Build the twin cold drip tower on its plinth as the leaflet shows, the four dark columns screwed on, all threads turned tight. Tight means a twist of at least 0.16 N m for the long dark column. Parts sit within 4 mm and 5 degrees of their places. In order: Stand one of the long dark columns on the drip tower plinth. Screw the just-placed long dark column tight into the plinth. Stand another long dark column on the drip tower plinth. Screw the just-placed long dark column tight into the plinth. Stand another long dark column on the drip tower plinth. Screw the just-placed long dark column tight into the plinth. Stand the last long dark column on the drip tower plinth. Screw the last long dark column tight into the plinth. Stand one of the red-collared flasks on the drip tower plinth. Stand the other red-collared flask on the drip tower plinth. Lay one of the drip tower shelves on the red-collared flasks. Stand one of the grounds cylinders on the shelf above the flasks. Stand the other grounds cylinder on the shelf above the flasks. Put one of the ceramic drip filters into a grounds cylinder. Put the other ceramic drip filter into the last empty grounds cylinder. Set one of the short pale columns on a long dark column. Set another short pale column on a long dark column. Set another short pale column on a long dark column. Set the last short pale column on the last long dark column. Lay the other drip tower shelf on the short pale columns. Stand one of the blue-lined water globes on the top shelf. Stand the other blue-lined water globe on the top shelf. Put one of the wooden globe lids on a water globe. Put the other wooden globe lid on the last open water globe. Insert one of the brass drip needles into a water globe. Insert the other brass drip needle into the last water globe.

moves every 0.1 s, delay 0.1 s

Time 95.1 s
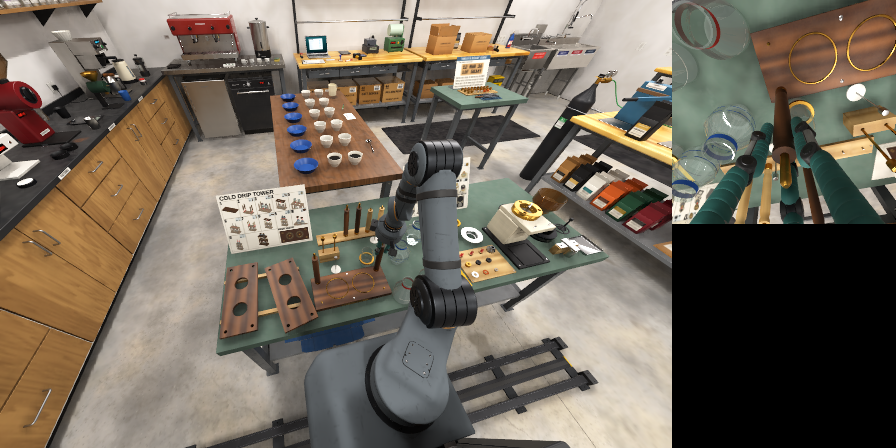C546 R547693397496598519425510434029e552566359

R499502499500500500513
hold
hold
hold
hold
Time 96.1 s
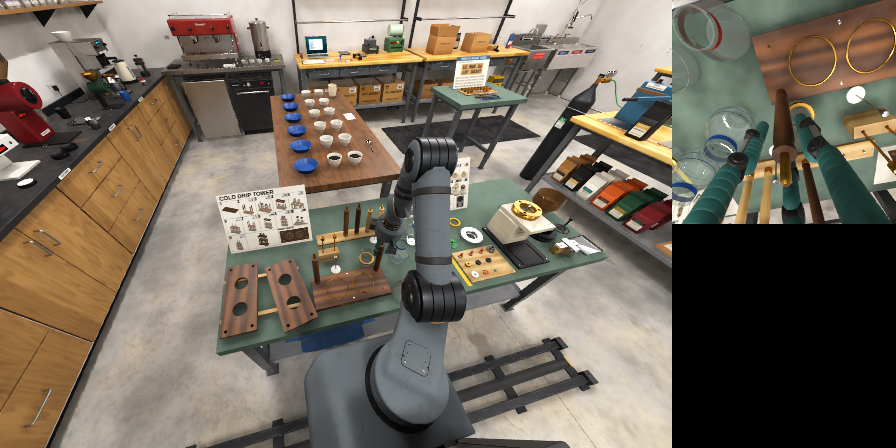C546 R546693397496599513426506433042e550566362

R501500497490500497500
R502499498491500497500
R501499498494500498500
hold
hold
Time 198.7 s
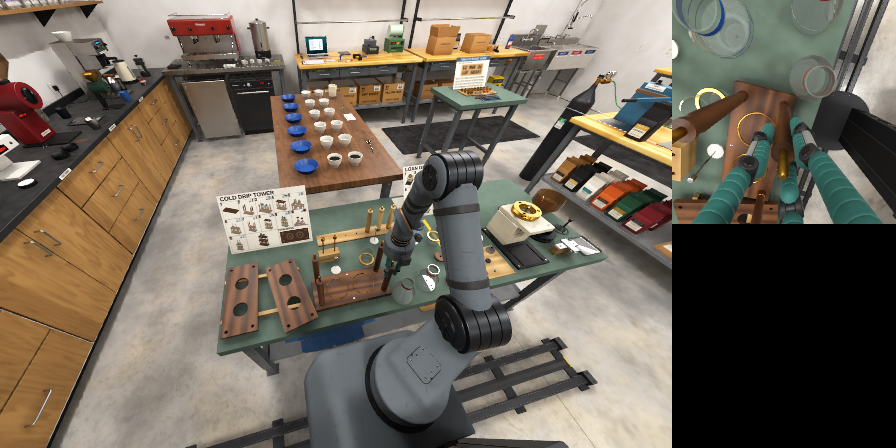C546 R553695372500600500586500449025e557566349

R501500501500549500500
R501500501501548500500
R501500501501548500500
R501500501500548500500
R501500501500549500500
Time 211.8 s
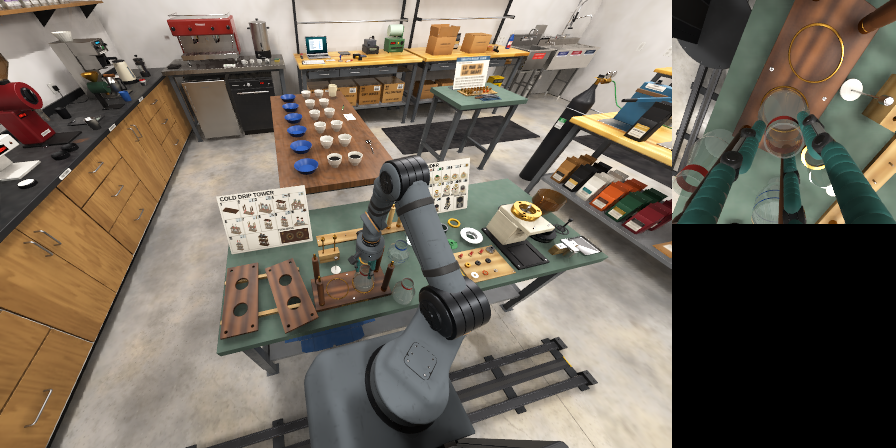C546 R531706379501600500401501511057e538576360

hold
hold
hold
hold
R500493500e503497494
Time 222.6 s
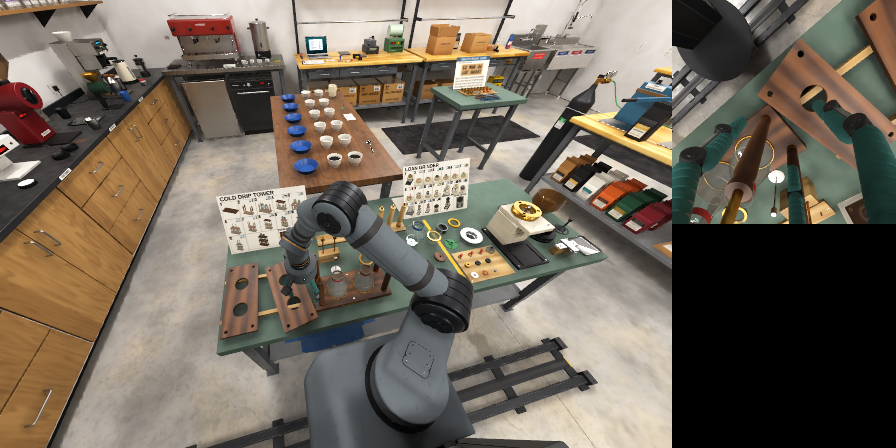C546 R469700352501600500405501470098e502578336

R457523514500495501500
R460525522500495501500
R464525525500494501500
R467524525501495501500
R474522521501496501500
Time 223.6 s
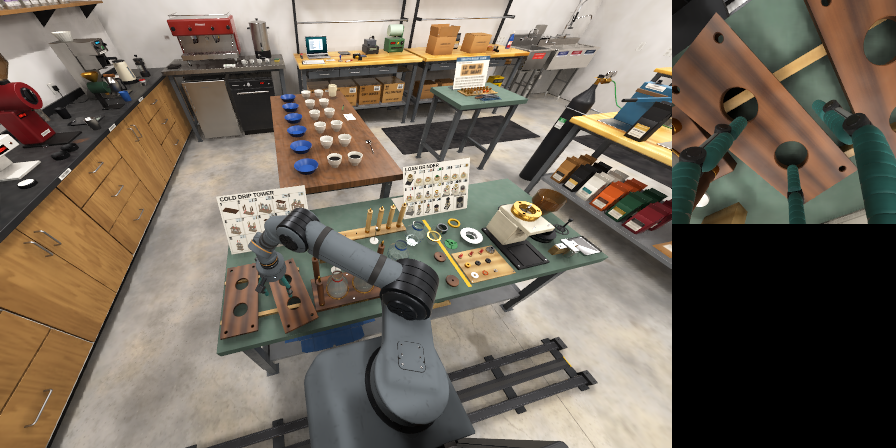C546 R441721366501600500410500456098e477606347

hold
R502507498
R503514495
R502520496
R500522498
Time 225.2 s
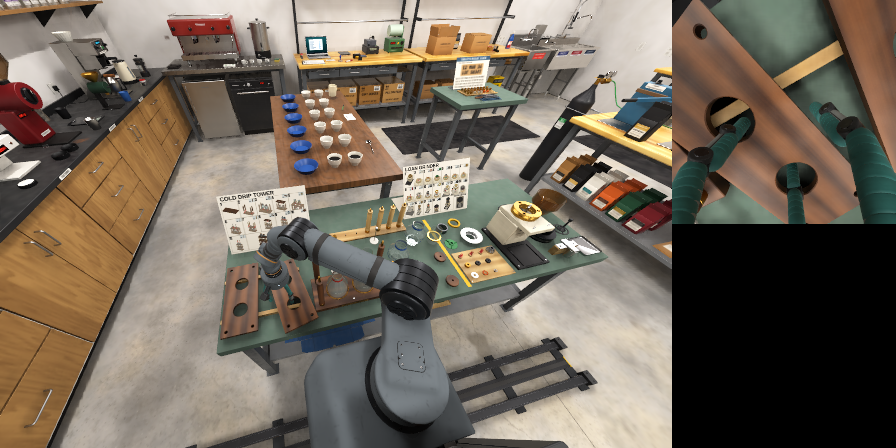C546 R442733365500600500410500456086e476614347

hold
hold
hold
hold
hold
R500491500
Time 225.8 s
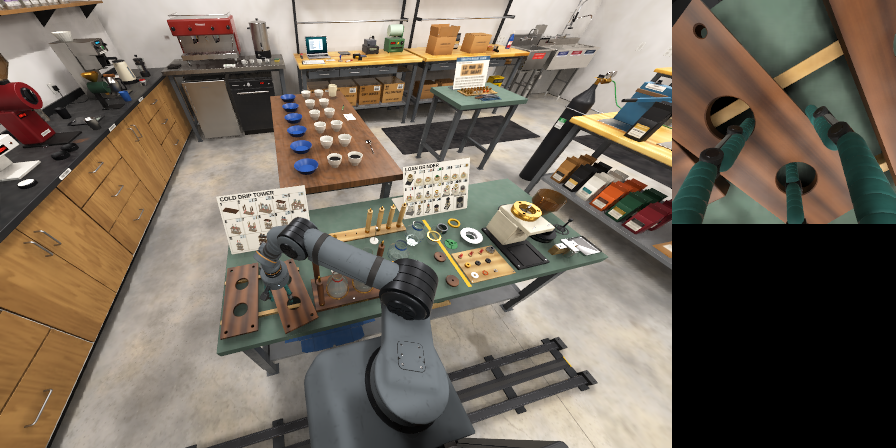C546 R442733365500600500410500456077e476614347

R500482500
R500479500
R501480500
R500488500
R500496500
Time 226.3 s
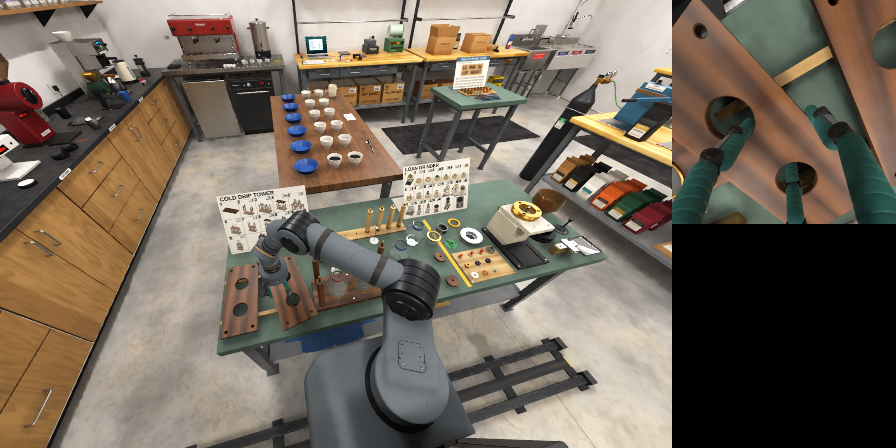C546 R442724365499600500410499456076e478607346

hold
hold
R500487500
R500474500
R500461500
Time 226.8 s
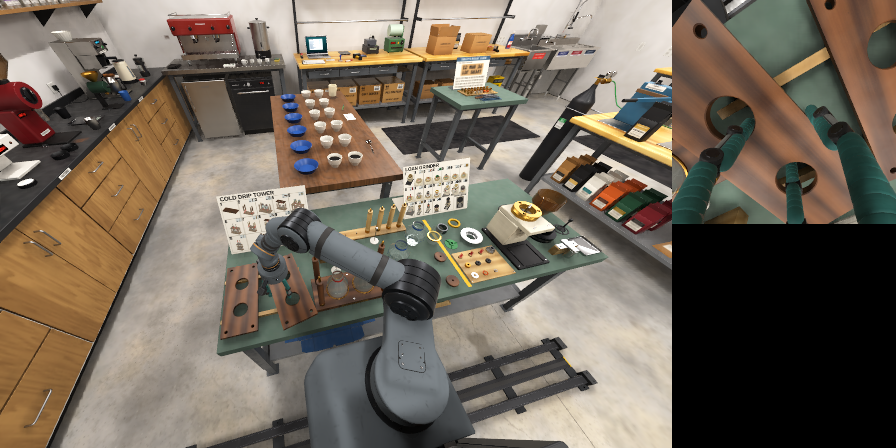C546 R441719365499600500410499456076e479602345

R501452499500500499500
R500447500
R500446500
R500446500500499499500
R500446500500497499500e514471492
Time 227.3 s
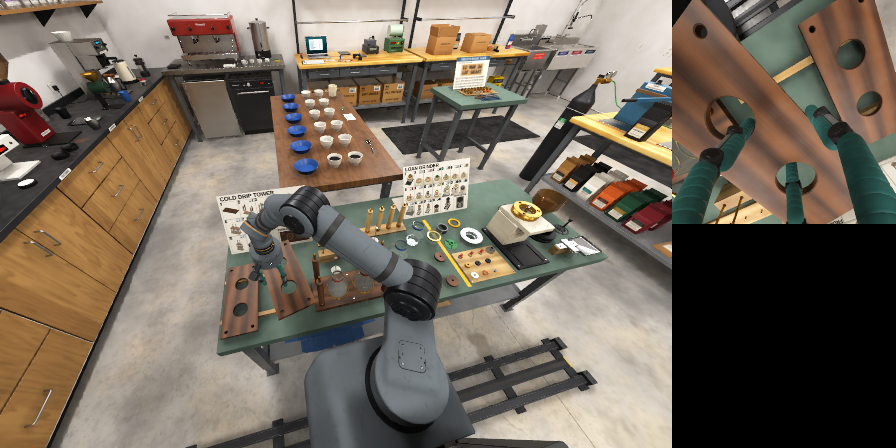C546 R441691365499600500410499456076e485582342

R501448500500491499500e512473493
R502451500500485499500e510475494
R506454500500482499500
R514458501500482499500
R529471501500482499500
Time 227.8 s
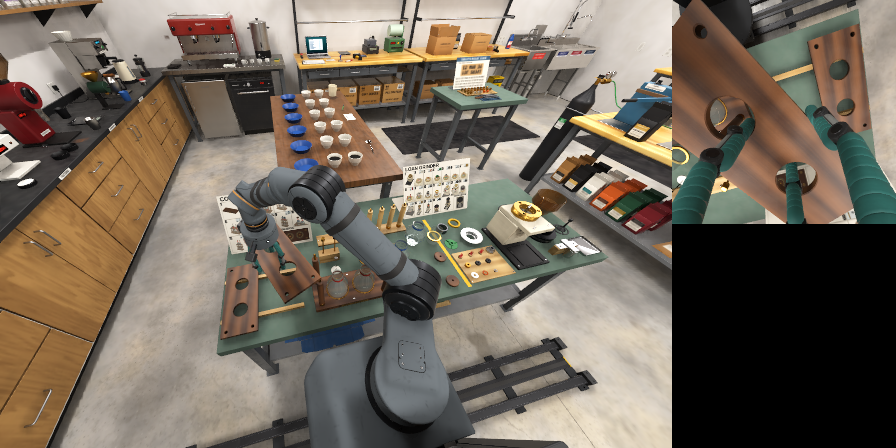C546 R445665365499600500426500433076e494568338

R542487501500482499500
R547497501499482500500
R548502501499482499500
R547504501500482499500
R547503501500482499500
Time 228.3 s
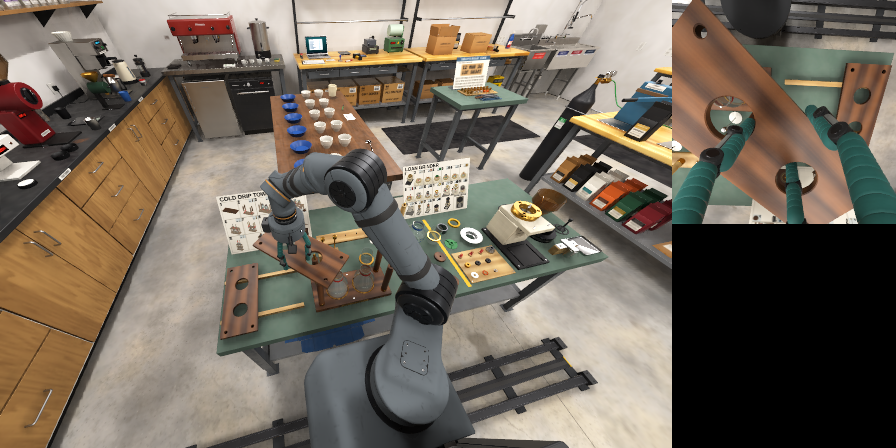C546 R466662365499600500451500413076e509561336

R548502501499482499500
R549503502500482499500
R548503502500482499500
R547502501500482498500
R547502502500483499500
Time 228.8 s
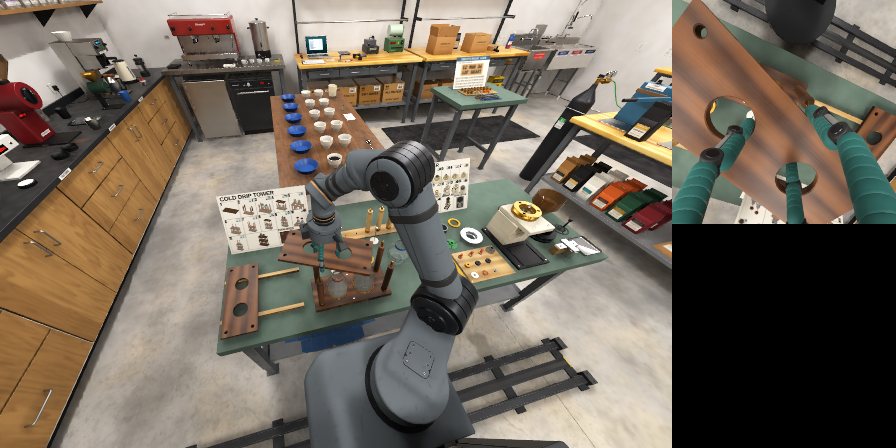C546 R495665366499600500488500401076e529555333

R547502503500483499500
R545503502500483499500
R540506502500484499500
R526511501500488499500
R511514501500492499500
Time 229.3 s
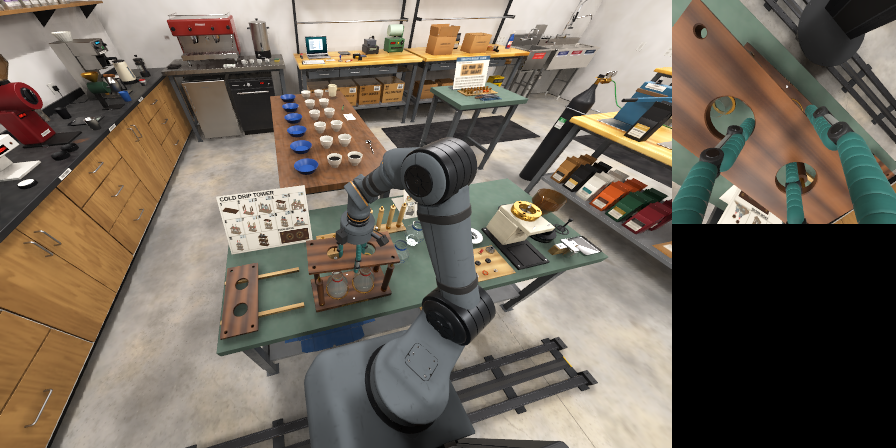C546 R517668368499600499518499402076e541554333

R503510500501495499500
hold
hold
hold
R499505501e499506502
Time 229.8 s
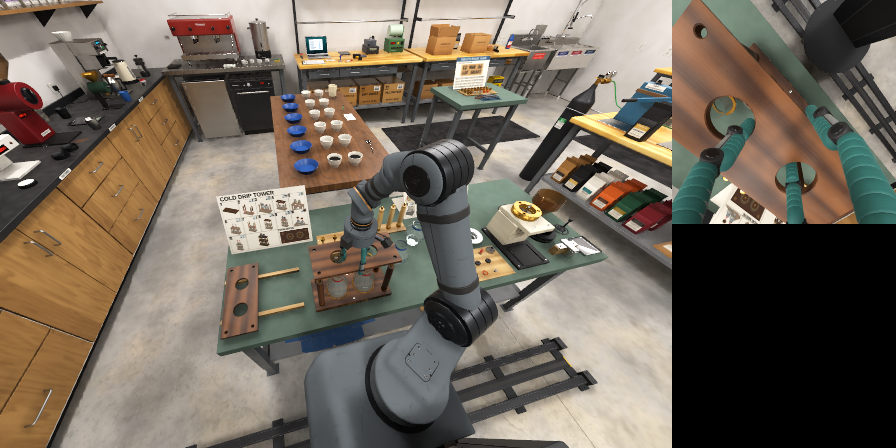C546 R518671368500600500523500403076e541555334

R499511502500501500500e497510506
R500511501
R500508501
R500508500
R500509500
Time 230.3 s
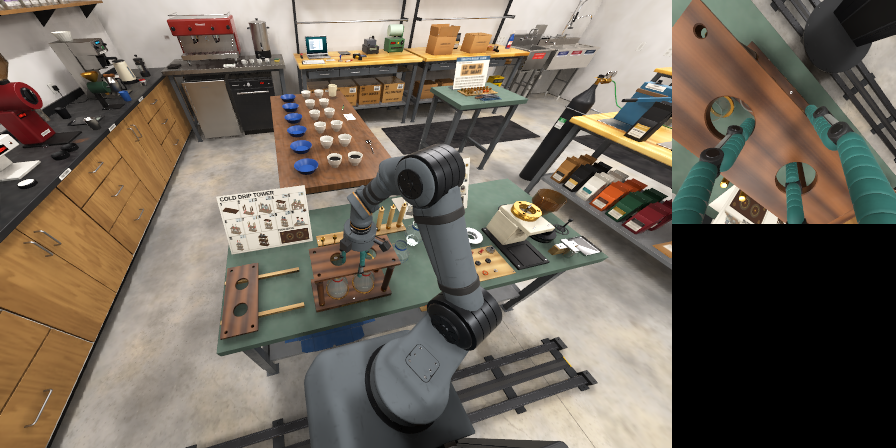C546 R518677368500600500522500402076e539558336

R500512500
R500515500500500500500
R500513500
R500509500
R500504500
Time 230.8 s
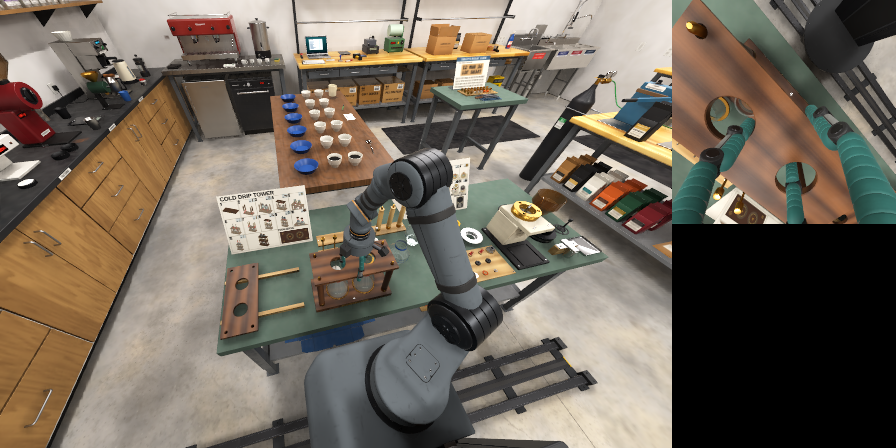C546 R518684368500600499522499403076e537562340

hold
hold
R500501500500500500521
hold
hold
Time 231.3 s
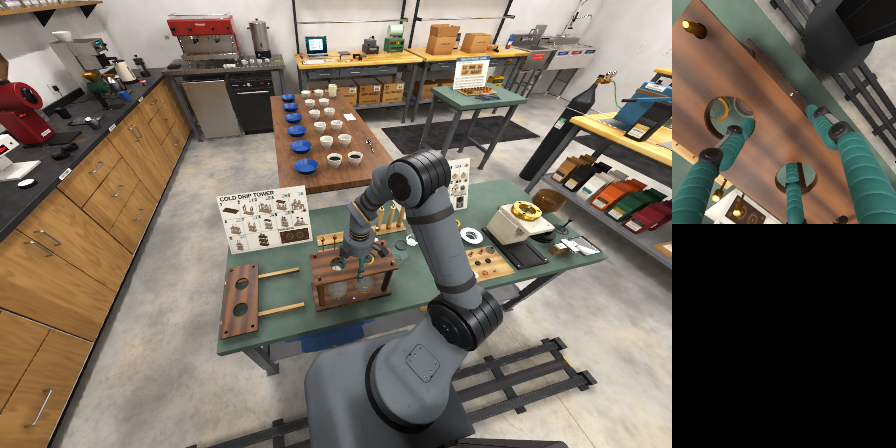C546 R518684368500600499522499403083e537562340

hold
hold
hold
R500494500
R500483500
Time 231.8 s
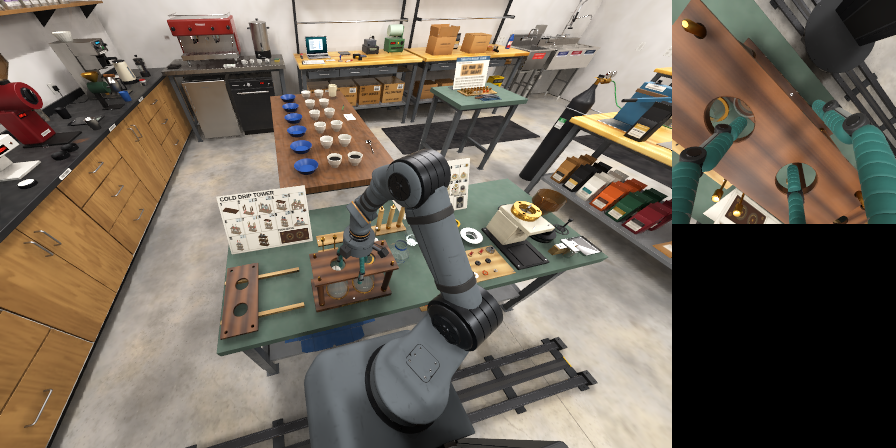C546 R518683368500600499522499403098e537562339

R500477500500504500500
R501480500500511498500
R501483502500516497500
R501483504500518497500
R502487509500518497500
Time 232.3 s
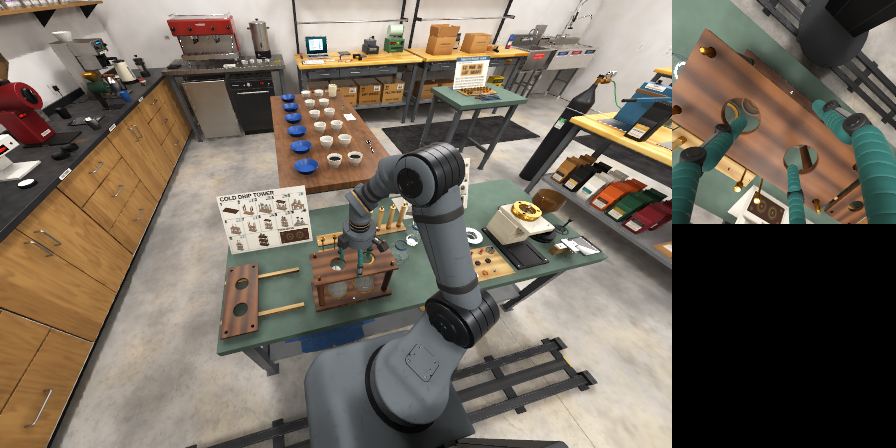C546 R518672369503600499501499400098e540556335

R505493514500518497500
R506499517500518497500
R506502518500518497500
R505503517500518497500
R505502518501518497500
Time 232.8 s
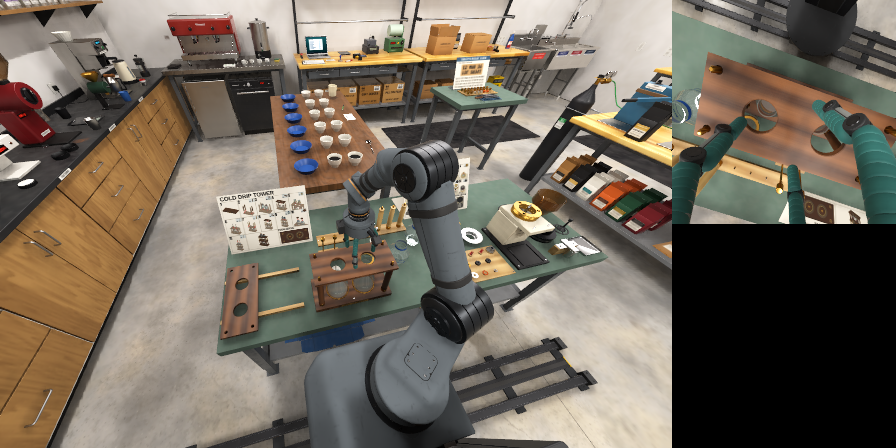C546 R521671378508600497466500406098e538559341

R506502518501518497500
R506502518501518497500
R506503518501518497500
R506503517501517496500
R506503518501517496500
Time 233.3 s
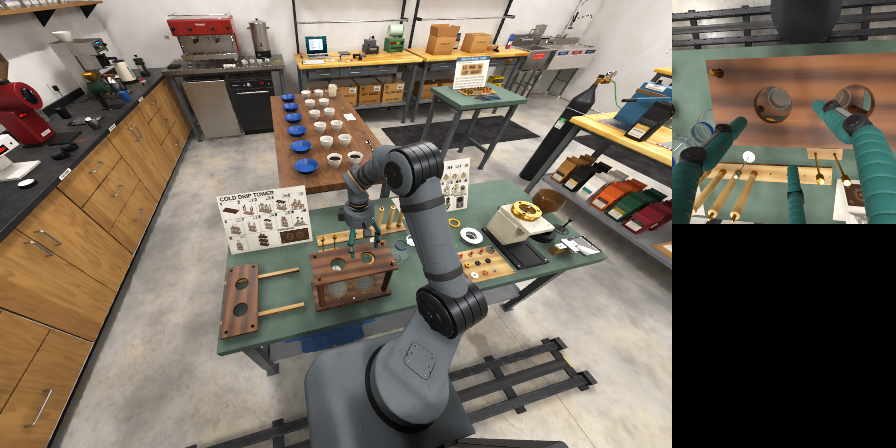C546 R524672387512599495439503421098e537562348

R505503518501518497500
R505502518500518497500
R506502518501517497500
R506503518501517497500e500513513
R506503517501518497500e500515514
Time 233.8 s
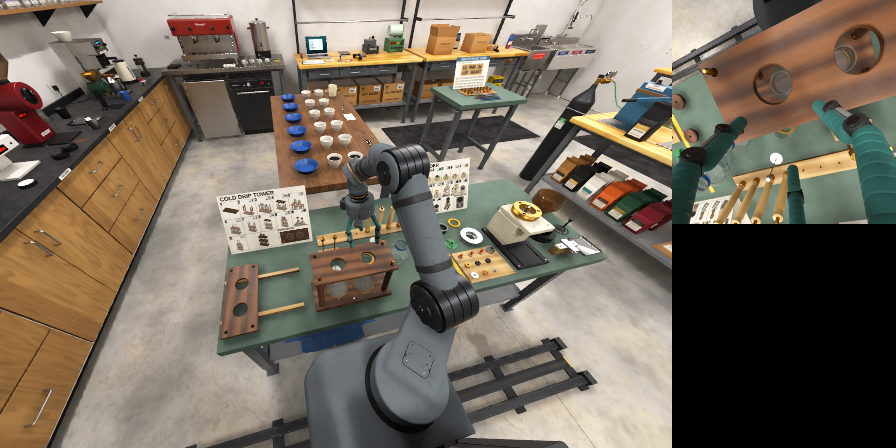C546 R527674397516598490414508449098e535570358

R506503517501518497500
R505503518501518497500
R505503518501518497500
R505503518501517497500
R506504517501517497500
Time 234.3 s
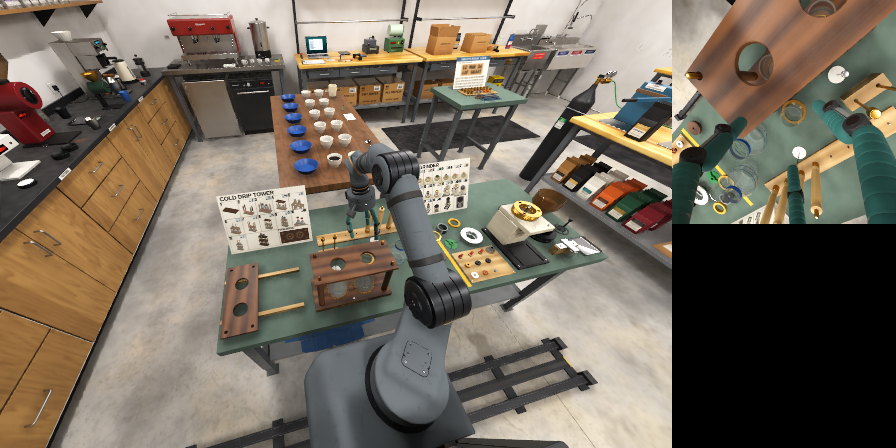C546 R530675407517597485403514482098e534578367

R506505517501518497500
R505506517501518497500
R505508516501517497500
R505511514500518497500
R505514511500518497500
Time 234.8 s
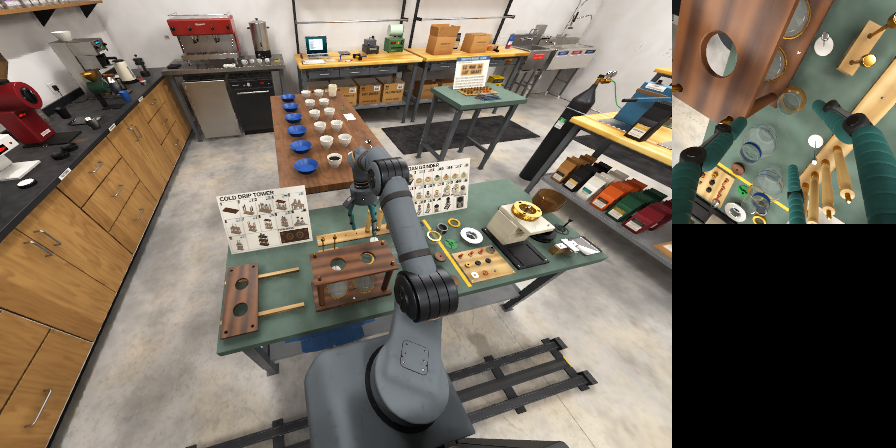C546 R533679416516596479403519516098e533588377

R505516508501517497500
R504517504501517497500
R503518501501518497500
R502519499501518497500
R501518497501517497500
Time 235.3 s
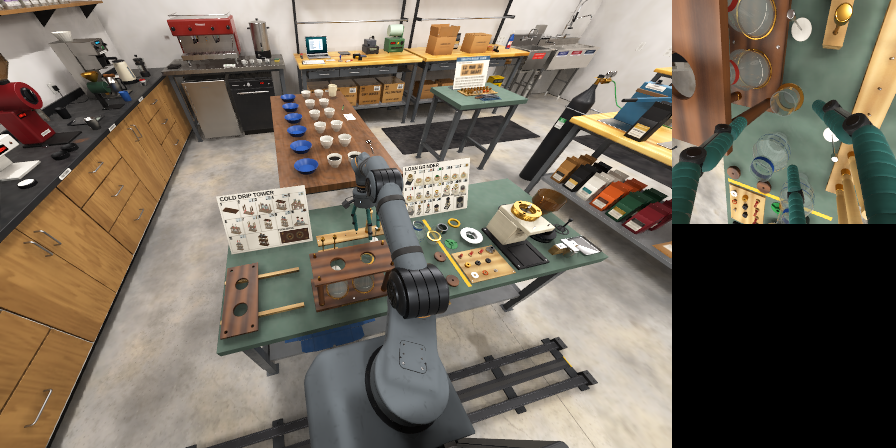C546 R535689417513596474416525548098e534599381

R501518495501517497500
R501518494501518497500
R501517495501518497500
R501517495501518497500
R502517495501517498500e508510500
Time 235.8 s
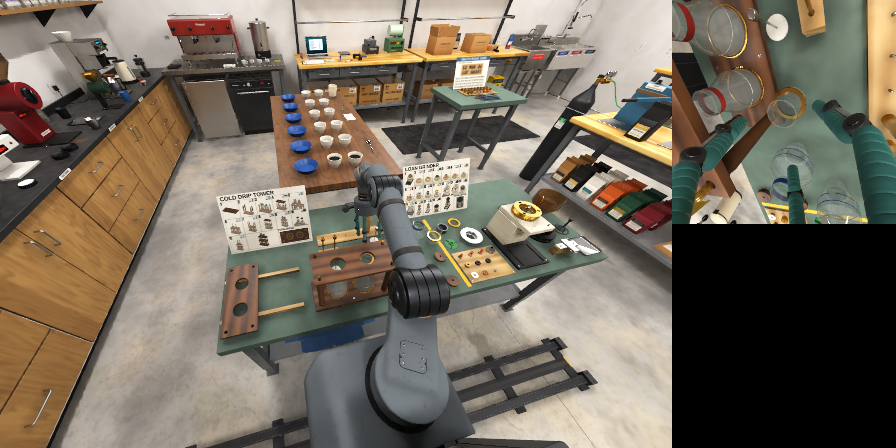C546 R535698415510595471436529572098e535603382

R501515495500514498500e507512498
R501511497501511498500e504509501
R499507498501507499500
R499503499500503500500
hold
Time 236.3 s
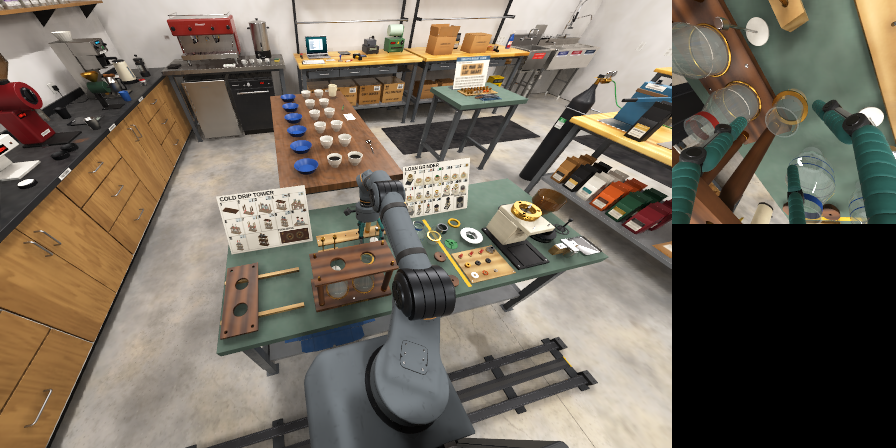C546 R536704413507595470455530584098e538608382

R501500500
hold
R500505498500500500486
R499514496
R499523493
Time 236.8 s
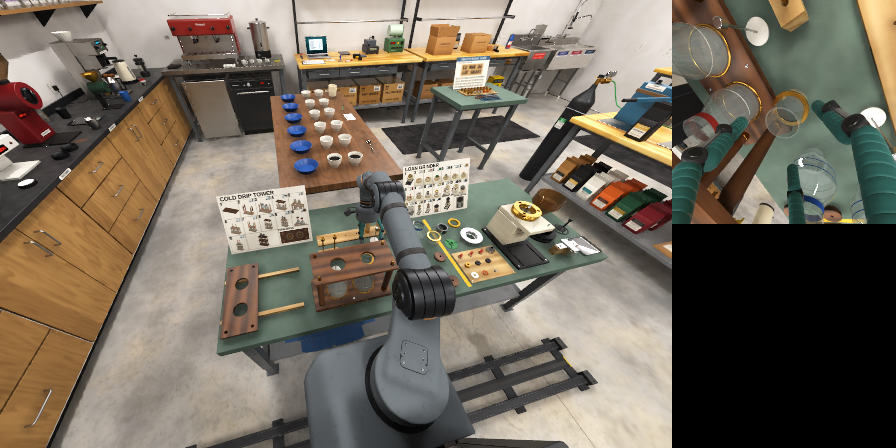C546 R536707412507595470455530584089e538610382

R500527491
R501526492
R501521494
R501514496
R501506498
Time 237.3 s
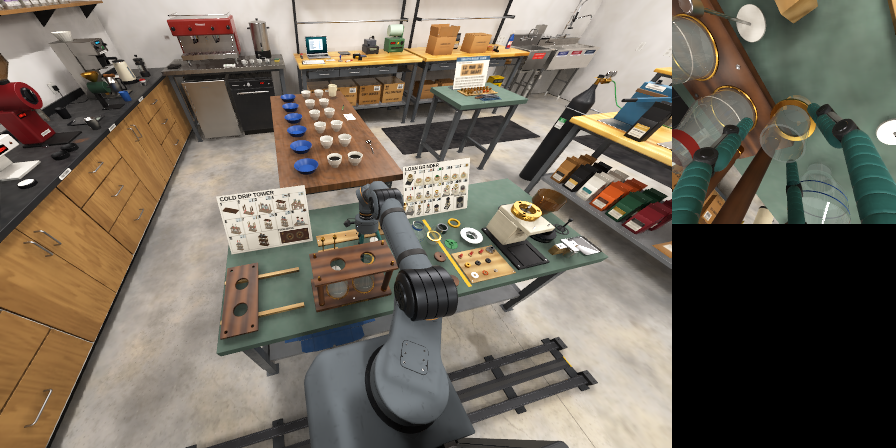C546 R536719408507595469455531584084e538616382

hold
hold
hold
R500500500500500500465
hold
hold
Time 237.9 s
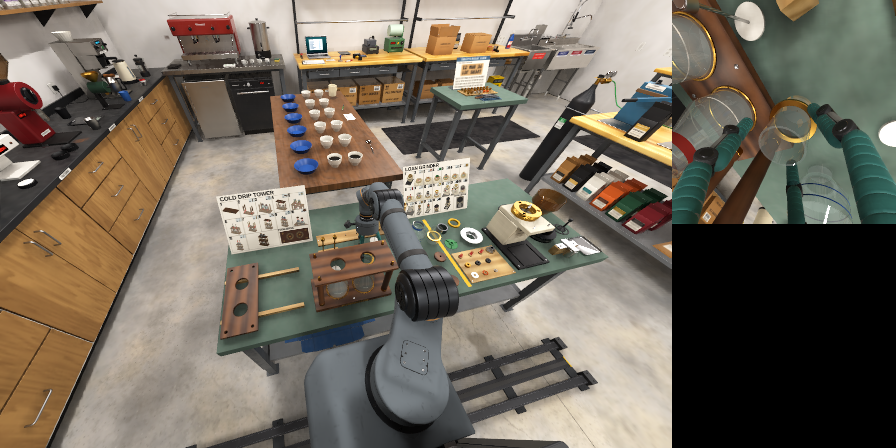C546 R536719408507595470455530584080e538616382

hold
hold
hold
hold
hold
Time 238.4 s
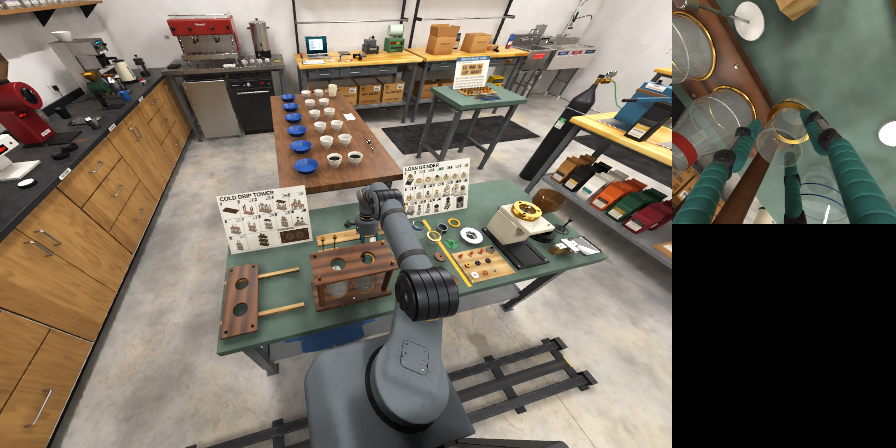C546 R536719408507595470455530584060e538616382

hold
hold
R500494500
R499487501
R499483502
R500482501
